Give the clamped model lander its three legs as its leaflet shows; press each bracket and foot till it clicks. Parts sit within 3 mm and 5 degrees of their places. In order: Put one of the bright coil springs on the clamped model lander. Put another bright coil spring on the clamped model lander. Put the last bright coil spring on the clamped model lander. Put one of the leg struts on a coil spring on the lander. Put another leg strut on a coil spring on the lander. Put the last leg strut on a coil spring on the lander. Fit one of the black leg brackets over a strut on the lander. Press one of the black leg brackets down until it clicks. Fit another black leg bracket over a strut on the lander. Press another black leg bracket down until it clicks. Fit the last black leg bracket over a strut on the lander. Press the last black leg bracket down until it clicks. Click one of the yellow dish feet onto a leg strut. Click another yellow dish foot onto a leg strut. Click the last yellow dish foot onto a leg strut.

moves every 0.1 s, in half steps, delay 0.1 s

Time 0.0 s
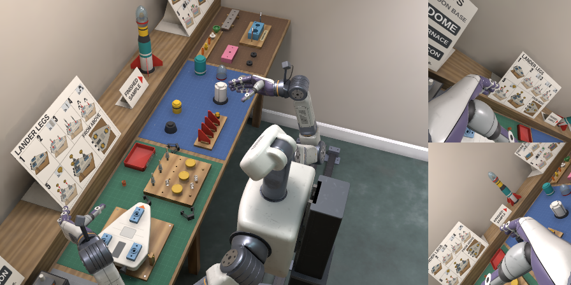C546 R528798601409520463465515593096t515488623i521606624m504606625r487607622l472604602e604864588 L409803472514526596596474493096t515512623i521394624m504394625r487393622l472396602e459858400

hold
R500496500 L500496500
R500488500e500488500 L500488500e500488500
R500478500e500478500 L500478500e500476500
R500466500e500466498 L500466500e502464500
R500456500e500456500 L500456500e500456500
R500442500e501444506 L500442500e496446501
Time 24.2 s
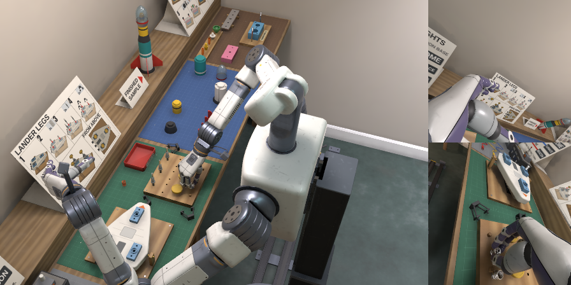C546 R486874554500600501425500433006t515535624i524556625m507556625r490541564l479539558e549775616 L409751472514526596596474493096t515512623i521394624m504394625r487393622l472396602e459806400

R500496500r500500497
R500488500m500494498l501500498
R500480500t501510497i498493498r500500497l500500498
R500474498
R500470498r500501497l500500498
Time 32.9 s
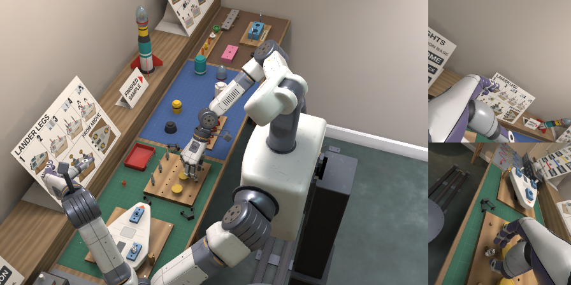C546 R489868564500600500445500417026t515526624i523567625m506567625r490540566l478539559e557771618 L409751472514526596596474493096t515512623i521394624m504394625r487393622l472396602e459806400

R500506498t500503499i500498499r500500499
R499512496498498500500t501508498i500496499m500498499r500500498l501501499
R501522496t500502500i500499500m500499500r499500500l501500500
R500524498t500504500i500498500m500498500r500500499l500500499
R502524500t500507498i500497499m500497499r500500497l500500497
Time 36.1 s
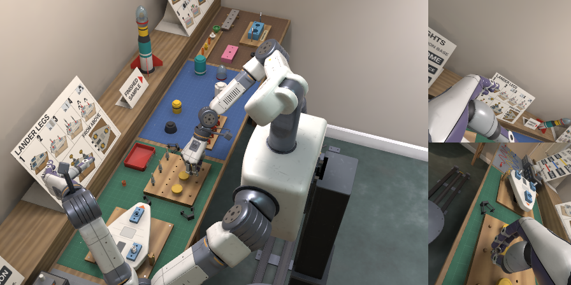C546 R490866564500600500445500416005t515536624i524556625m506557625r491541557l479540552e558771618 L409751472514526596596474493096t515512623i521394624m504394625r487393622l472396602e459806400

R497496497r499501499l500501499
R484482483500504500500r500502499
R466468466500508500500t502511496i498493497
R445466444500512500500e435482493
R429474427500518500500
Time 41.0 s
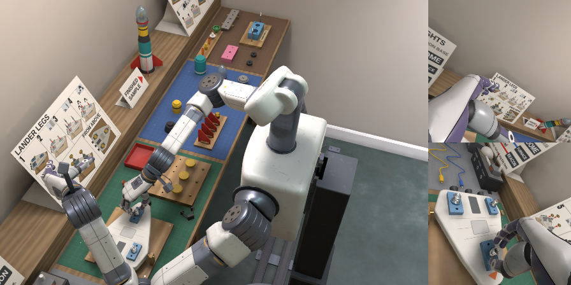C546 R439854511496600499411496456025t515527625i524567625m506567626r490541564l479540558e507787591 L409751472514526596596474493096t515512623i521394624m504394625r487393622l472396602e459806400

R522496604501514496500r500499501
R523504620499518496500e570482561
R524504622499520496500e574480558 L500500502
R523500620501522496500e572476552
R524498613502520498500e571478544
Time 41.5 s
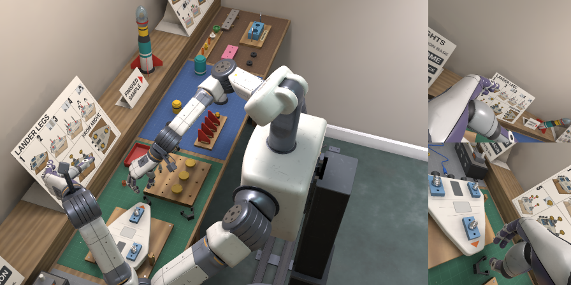C546 R444850534498600499406498467025t515527625i524567625m506567626r490540566l479539559e519780604 L409751472514526596596474493096t515512623i521394624m504394625r487393622l472396602e459806400

R524496612502518498500
R519510590500512498500
R510536557500508498500
R505546523
R499532506
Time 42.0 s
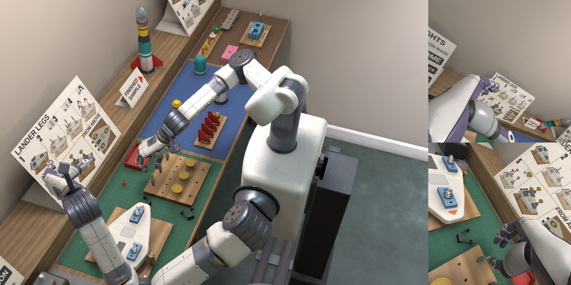C546 R449852557500600500402499479025t515527625i524567625m506567626r490540566l479539559e534777611 L410751472514526596596474493096t515512623i521394624m504394625r487393622l472396602e459806400

hold
R500500498
hold
hold
hold
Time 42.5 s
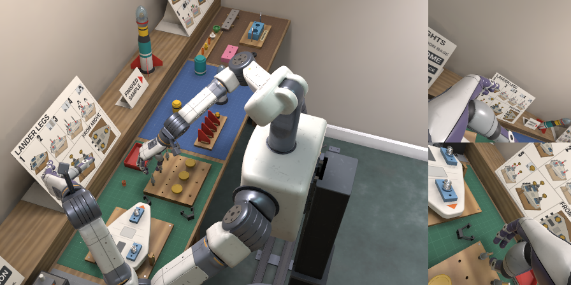C546 R449856557500600500402500479025t515527625i524567625m506567626r490540566l479539559e534779611 L409751472514526596596474493096t515512623i521394624m504394625r487393622l472396602e459806400

R500516500500502500500t500501500i500499500m500499500
R500532500
R500544500i500499500
R498544500
R500540500
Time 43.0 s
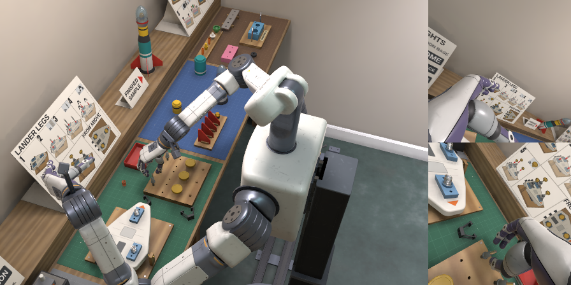C546 R448861557500600500402500480024t515527625i524566625m506566626r490540566l479539559e533782610 L409751472514526596596474493096t515512623i521394624m504394625r487393622l472396602e459806400

R500534500
R500526500e492510493
R500520500
R500512500
hold
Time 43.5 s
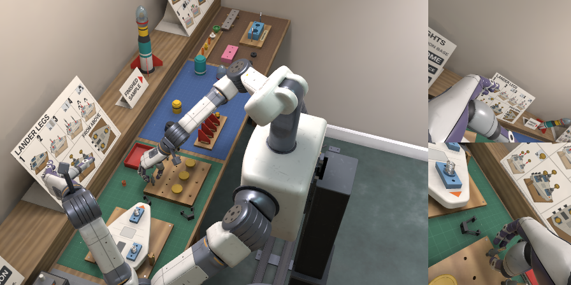C546 R448868557500600500402500480023t515528625i524566625m506566626r490540566l479539559e532786609 L409751472514526596596474493096t515512623i521394624m504394625r487393622l472396602e459806400

hold
hold
Rt500505500i500495500m500495500
hold
Rt500505500i500494500m500494500
Rt500505500i500494500m500494500
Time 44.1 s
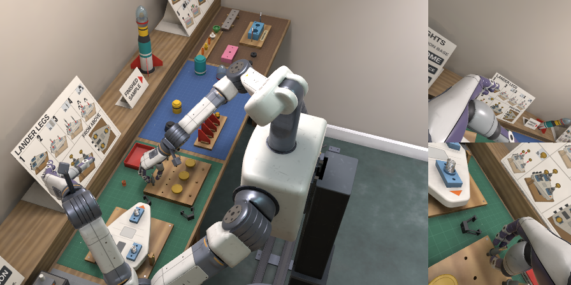C546 R448869557500600500402500480017t515531625i524563626m506563626r490540566l479539559e532786608 L409751472514526596596474493096t515512623i521394624m504394625r487393622l472396602e459806400

Rt500505500i500494500m500494500
Rt500505500i500494500m500494500
Rt500505500i500494500m500494500
Rt500502499i499498499m500499499
Rt500507497i499497498m500498498r500500499
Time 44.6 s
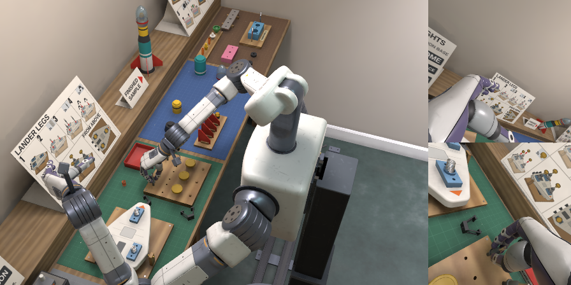C546 R448869557500600500402500480005t515535625i524555626m506555626r490540566l479539559e532786608 L409751472514526596596474493096t515512623i521394624m504394625r487393622l472396602e459806400

Rt501512496i498496498m500496497r500500497l500500497
R500500500t501513496i499495498m500495497l501500497
R500492500i499494498m500494497r500500497
R500484500r500500497l501501498
R500472500l501500498
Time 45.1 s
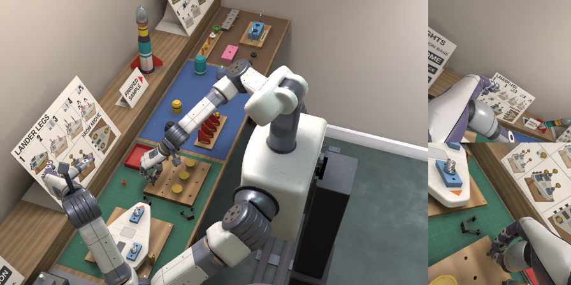C546 R448869557500600500402500480003t515537624i524555626m506555625r490540563l479539557e532786609 L409751472514526596596474493096t515512623i521394624m504394625r487393622l472396602e459806400

R500466500r500500497l500500498
R500456500r500500497l500500498
R500454500
R500466498r500501498l500501498
hold
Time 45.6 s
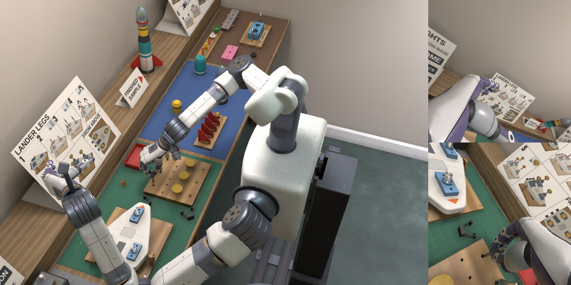C546 R448861557500600500402500480003t515537624i524555626m506555625r491540559l479540553e533782610 L409751472514526596596474493096t515512623i521394624m504394625r487393622l472396602e459806400

R500498500500500498500
Rt502511497r499501498l500501499
hold
hold
R492482481t501511496r500502499
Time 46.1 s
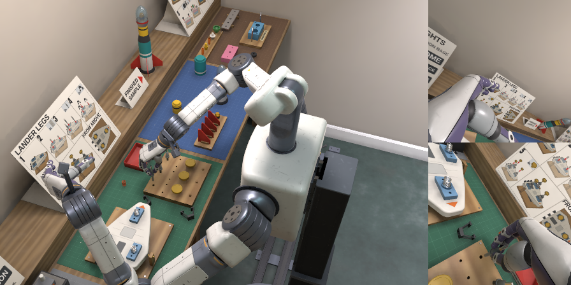C546 R448859557501600500402500480003t515537624i524555626m506555625r490541556l478541552e533781611 L409751472514526596596474493096t515512623i521394624m504394625r487393622l472396602e459806400

R481464459500498500500
R466458427500494502500e444488477
R458468409500492502500
R454476397500490502500
R452476398498490500500
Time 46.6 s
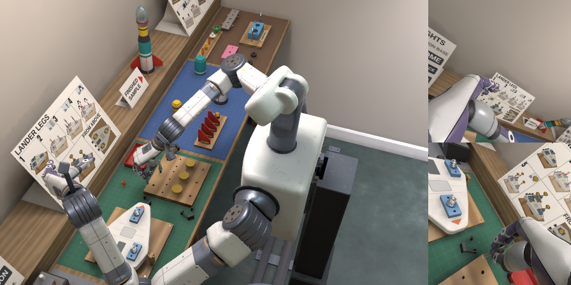C546 R443852546500600500403500477003t515538624i524555626m506555625r490543556l478542551e525779607 L409751472514526596596474493096t515512623i521394624m504394625r487393622l472396602e459806400

R452474398498488500500
R452472398498488502500e424496441
R451472396499488504500
R452474398500488502500
R454474397500488502500
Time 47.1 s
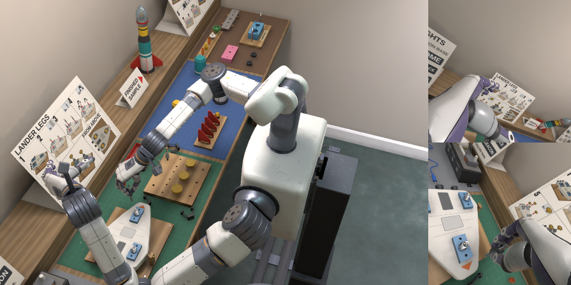C546 R432846522498600499405498468003t515538624i524555626m506555625r490543556l478542551e507780594 L409751472514526596596474493096t515512623i521394624m504394625r487393622l472396602e459806400

R454472399498488502500e437490425
R454470399498488502500e443488424
R453470402498488502500e446486419
R455472403498490502500e452492416
R459478411498492502500e458492419
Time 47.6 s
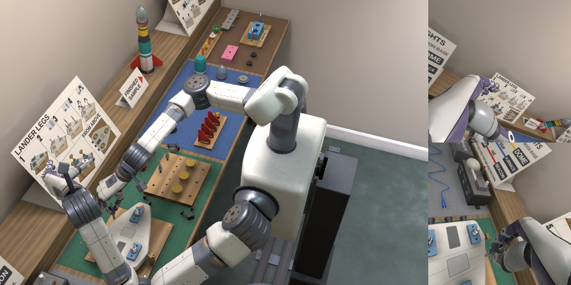C546 R421840498498600498409497459003t515538624i524555626m506555625r490543556l478542551e492778575 L409751472514526596596474493096t515512623i521394624m504394625r487393622l472396602e459806400

R469500433
R481522461
R493528485
R497514497500498502500
R500502500
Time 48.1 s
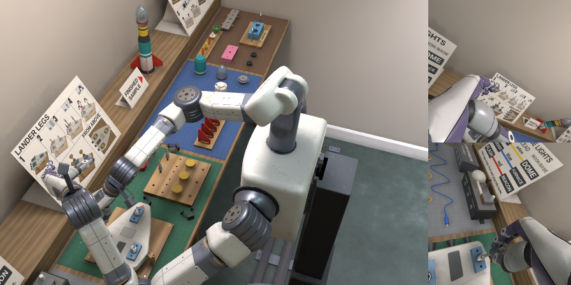C546 R414840483497600498410497456003t515538624i524555626m506555625r490543556l478542551e486779562 L409751471514526596596474493096t515512623i521394624m504394625r487393622l472396602e459806400

hold
hold
hold
R500504502
R500508502t502510497i498493498
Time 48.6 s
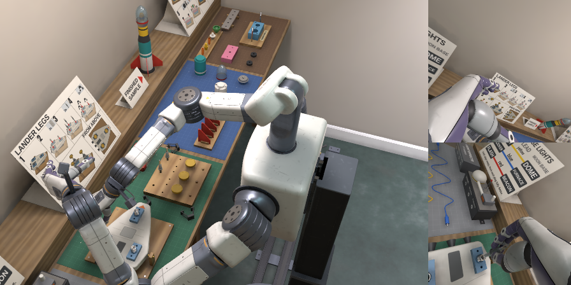C546 R414841483497600498411496455003t515538624i524555626m506555625r490543556l478542551e486779562 L409751472514526596596474493096t515512623i521394624m504394625r487393622l472396602e459806400

R502512500
R500510500
R500512498
R500514500
R500518500
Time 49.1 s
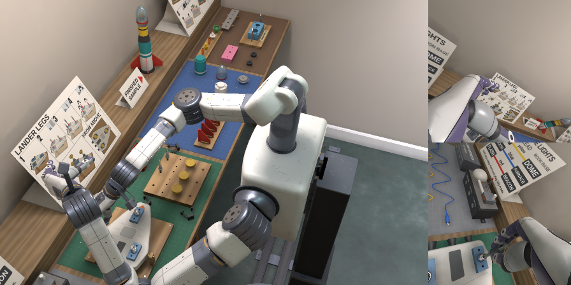C546 R414843484497600498411496455003t516537624i524555626m506555625r490543556l478542551e486781561 L409751472514526596596474493096t515512623i521394624m504394625r487393622l472396602e459806400

R500520500
R500522500
R502520500
R500516500
R500512500
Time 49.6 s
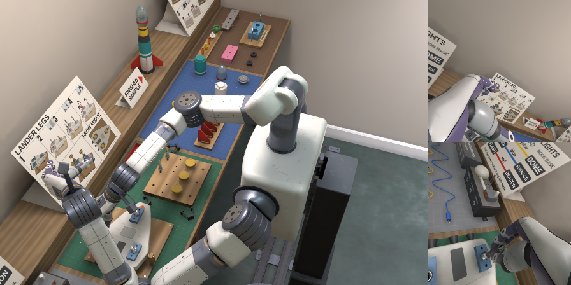C546 R414848483497600498411496455003t516537624i524555626m506555625r490543556l478542551e487783561 L409751472514526596596474493096t515512623i521394624m504394625r487393622l472396602e459806400

R500512500
R500512500
R500512500
R500512500t502511496i498493497m499495498
R500510500
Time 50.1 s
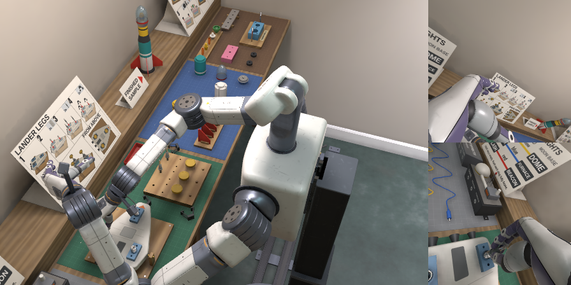C546 R414850484497600498411496455003t516537624i524555626m506555625r490543556l478542551e487785560 L409751472514526596596474493096t515512623i521394624m504394625r487393622l472396602e459806400

R500508500
Rt502509497i498494498m500497499
Rt501507498i499495498m500498499
hold
hold
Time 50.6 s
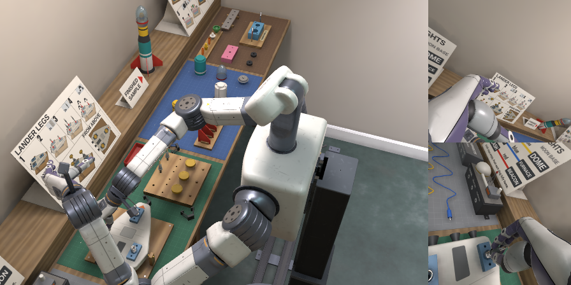C546 R414852483497600498411496455003t516537624i524555626m506555625r490543556l478542551e487786560 L409751472514526596596474493096t515512623i521394624m504394625r487393622l472396602e459806400

Rt501504499i499497499m500499500
Rt500501500i499500500m500500501
Rt500498500i500503500m500502500
Rt500496500i500504500m500504500
Rt500489500i500512500m500512499r500499502l500499501
Ri499512500m500513500r500496503l500498504
Rt500494500i499507500m500508500r500499505l500499503
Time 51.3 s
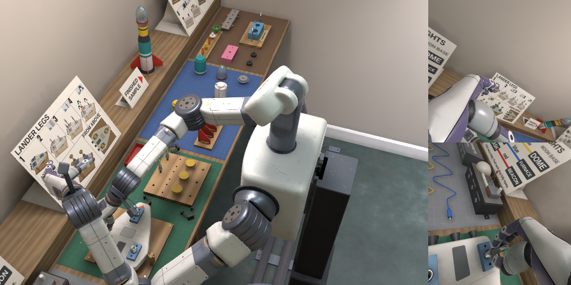C546 R414852484497600498411496455018t515530624i524563626m506562625r490542557l478541552e487786560 L409751472514526596596474493096t515512623i521394624m504394625r487393622l472396602e459806400

Rt500499500i500501500r500499503l501499505
Rm501499500r500501505l501499504
Rl501499504
R500480500r500501503l500500502
R500446500500502500500r500500502l500500502e492464510
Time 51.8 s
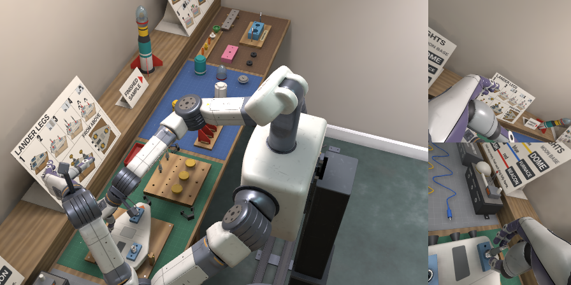C546 R414852484497600498411496455025t515527625i524567626m507567625r490541563l479539558e487786560 L409751472514526596596474493096t515512623i521394624m504394625r487393622l472396602e459806400

R508426517500504500500l500500501
R522438546500508498500
R535466580500510498500r500499501
R544490601500514498500
R548504610500516498500e553496593
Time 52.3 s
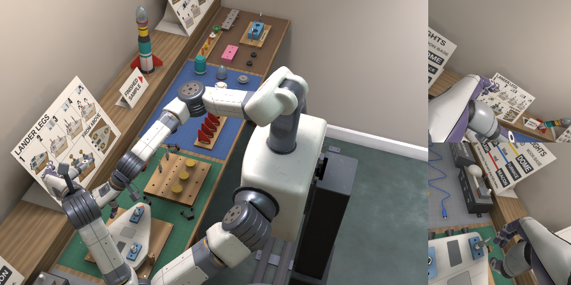C546 R418840493497600498409496460025t515527625i524567626m507567625r490541565l478539560e489779569 L409751471514526596596474493096t515512623i521394624m504394625r487393622l472396602e459806400

R550508610502518498500e558494590
R550506608502518498500e561494583
R549504606502518498500e566494580
R550502610502520498500e572490579
R548502612502520498500
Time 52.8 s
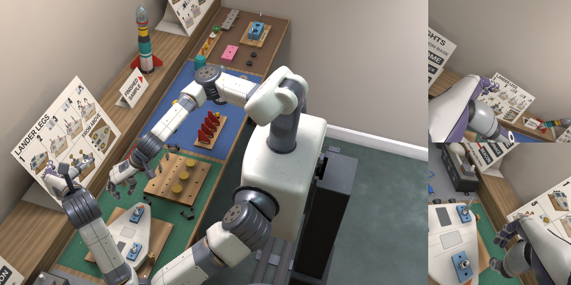C546 R430841519497600499404497474025t515527625i524567626m507567625r490540566l479539560e503778590 L409751472514526596596474493096t515512623i521394624m504394625r487393622l472396602e459806400

R548502612502520498500
R548504610500520498500
R550504608500520498500e583490556
R550508610502520498500e585486552
R548514610502518498500e583486544
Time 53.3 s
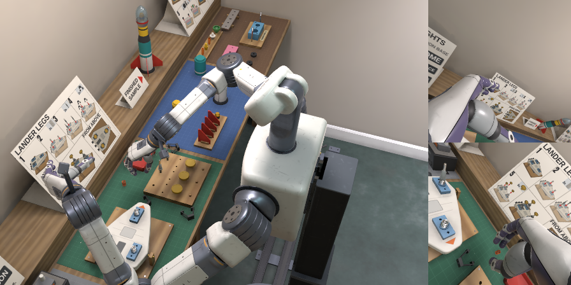C546 R442842545498600499400498490025t515527625i524567626m507567625r490540566l479539560e522777606 L409751472514526596596474493096t515512623i521394624m504394625r487393622l472396602e459806400

R548520608500518498500
R546530603500516498500
R543540595500514498500
R534552575502510498500
R520560545
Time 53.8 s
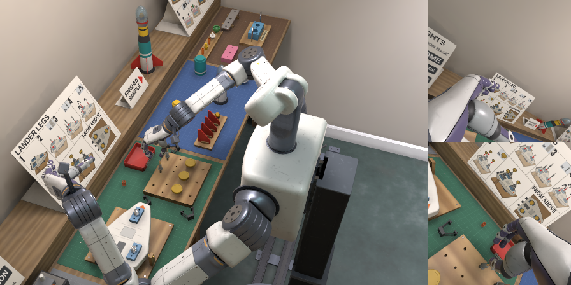C546 R453848570500600499400500504025t515527625i524567626m507567625r490540566l479539560e541775615 L409751472514526596596474493096t515512623i521394624m504394625r487393622l472396602e459806400

R508554519500504500500
R501532504
R498510500500502500500
hold
hold
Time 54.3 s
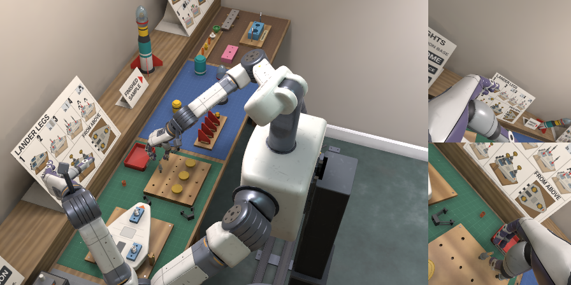C546 R454857574500600500400500506025t515527625i524567626m507567625r490540566l479539560e545779615 L409751472514526596596474493096t515512623i521394624m504394625r487393622l472396602e459806400

R500512500t500502500i500498500m500499500
R500528498t500501500i500499500e491508496
R500540498e489512494
R500544500
R502542502502500500500
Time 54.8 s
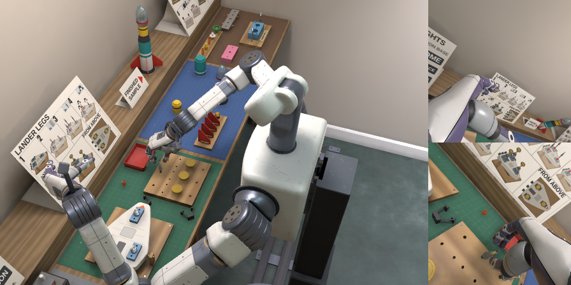C546 R454861573500600500400500506023t515528625i524566626m507566625r490540566l479539560e543780614 L409751472514526596596474493096t515512623i521394624m504394625r487393622l472396602e459806400

R502534500
R500524500
R500520500
hold
R500506500
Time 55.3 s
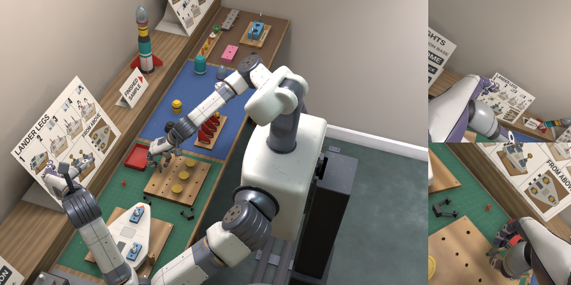C546 R455869574500600501400500506023t515528625i524566626m507566625r490540566l479539560e542784613 L409751472514526596596474493096t515512623i521394624m504394625r487393622l472396602e459806400

hold
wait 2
Rt500505500i500494500m500495500
hold
Ri500493500m500495500
Rt499505500i500493500m500495500
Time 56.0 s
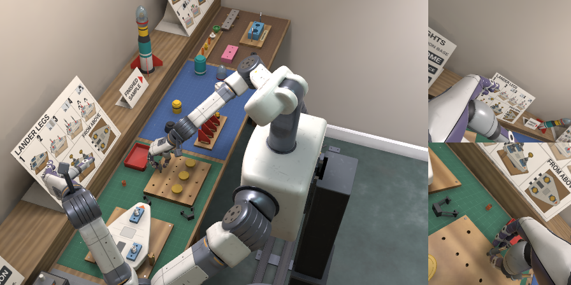C546 R454869574500600501400500506014t516532625i524561626m507562625r490540566l479539560e542784613 L409751472514526596596474493096t515512623i521394624m504394625r487393622l472396602e459806400

Rt499505500i500494500m500495500
Ri500493500m500495500
Rt500503500i500494499m500494500
Rt501504499i499497499m500498499
Rt501509497i499497498m499498498r500500499l500500499
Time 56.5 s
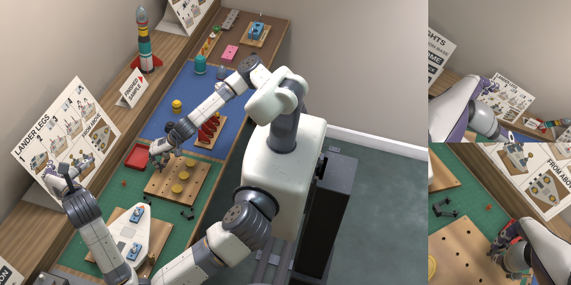C546 R454869574500600501400500506005t515535625i525553626m507556626r490540566l479539560e542784613 L409751472514526596596474493096t515512623i521394624m504394625r487393622l472396602e459806400

Rt502514495i498497498m499497497r500500497l501500497
R500496500i498495497m499495497
R500488500i498494498m500493497r500500497
R500478500t500506498i499495498m500495498r500500497l501500497
R500470500
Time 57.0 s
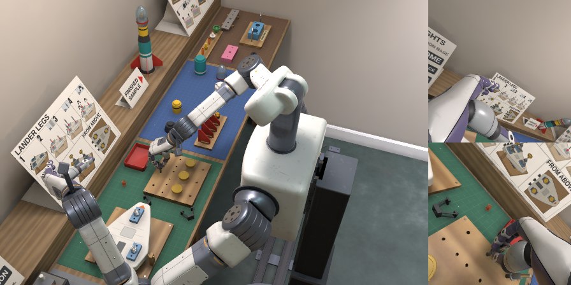C546 R454868574500600501400500506003t515538624i524554626m506557625r490540562l479539557e542784613 L409751472514526596596474493096t515512623i521394624m504394625r487393622l472396602e459806400

R500462500r500500497
R500454500t501508498i499496499r500500497l500500498
R500460500
R500476500
Rr499501499l500501499
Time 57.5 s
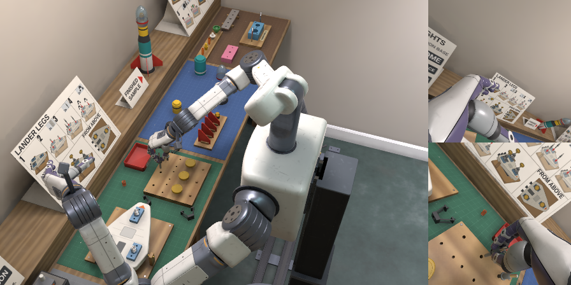C546 R455859574500600501400500506003t515537624i524553626m506557625r491540558l479539553e544780614 L409751472514526596596474493096t515512623i521394624m504394625r487393622l472396602e459806400

hold
hold
R497482474t501509497m500495498r500501499l500501499
R493464446i499495498e474492495
R487460411t501510497m500494498r500501499l500501499e452496488
R483472393r500501499l500501499
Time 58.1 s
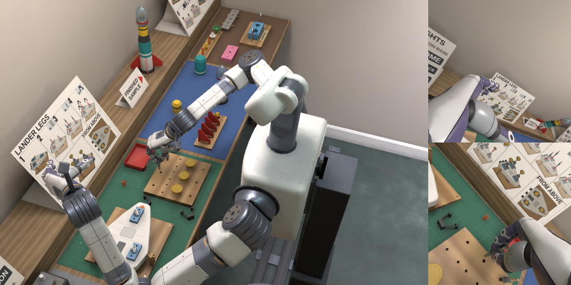C546 R454854568500600500400500506003t515537624i524553625m506557625r490541557l478541552e542779614 L409751472514526596596474493096t515512623i521394624m504394625r487393622l472396602e459806400

R483480381500498500500
R482478379500494500500m499494497r500501499
R484478379500490500500e419516456
R484478379500484500500t501511497e418510452
R484476377500478500500t501511496m500494497e419506448
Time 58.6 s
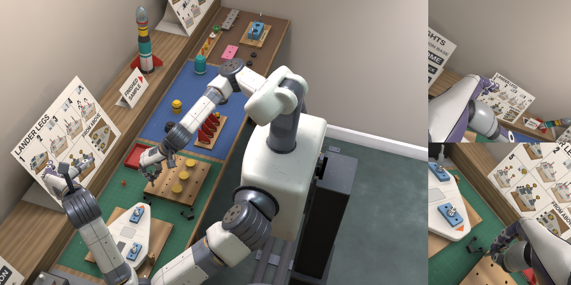C546 R450849540500600501400500502002t515537624i524553625m506557625r490542556l478542551e525783606 L409751472514526596596474493096t515512623i521394624m504394625r487393622l472396602e459806400

R482476379500476500500e422504443
R482476377500472502500m500493497e423502437
R482478379500472502500e427498434
R484476379500470502500e430496431
R484474379500472502500e433494426
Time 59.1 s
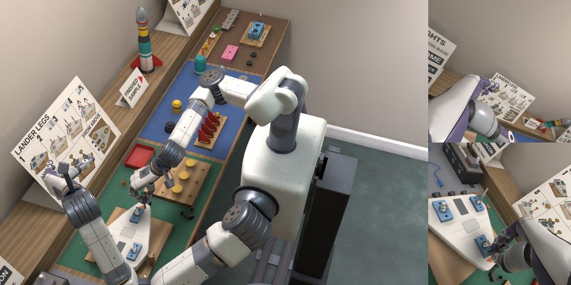C546 R446843511499600501402499481002t515538624i524553625m506557625r490542556l478542551e507784592 L409751472514526596596474493096t515512623i521394624m504394625r487393622l472396602e459806400

R484474379498472502500e439496423
R484476379498474502500e442494418
R483476383498476502500e446488418
R485480393500480500500e454494418
R489502419500486500500e470504435
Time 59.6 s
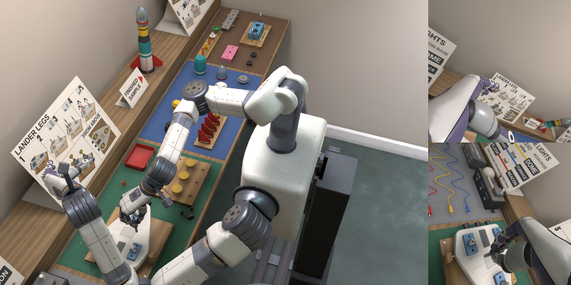C546 R442838483497600501408498460002t515538624i524553625m506557625r490542556l478542551e492782574 L409751472514526596596474493096t515512623i521394624m504394625r487393622l472396602e459806400

R494524450500492500500
R497528478
R499514494498498502500
hold
hold
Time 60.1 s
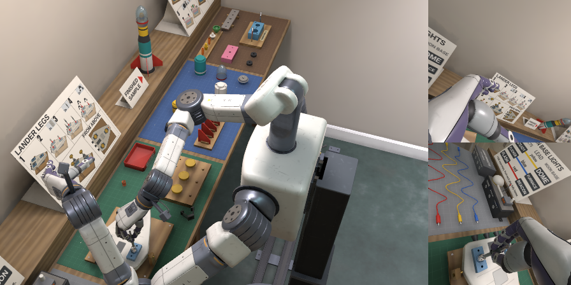C546 R441841473497600500411498455002t515538624i524553625m506557625r490542556l478542551e488784564 L409751472514526596596474493096t515512623i521394624m504394625r487393622l472396602e459806400

hold
R502502500501500504500
R502506502501500506500
R502508502501500506500
R502510502
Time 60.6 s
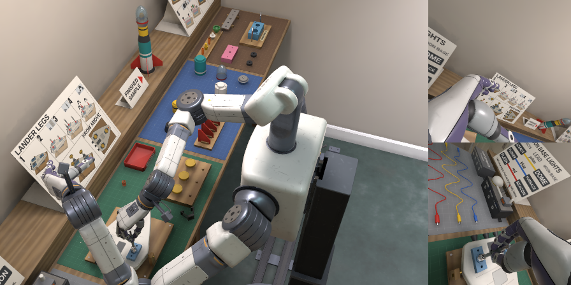C546 R441841474495600501411496455002t515538624i524553625m506557625r490542556l478542551e488785564 L409751472514526596596474493096t515512623i521394624m504394625r487393622l472396602e459806400

R502512500
R500514500
R498518500
R500520500
R502522500
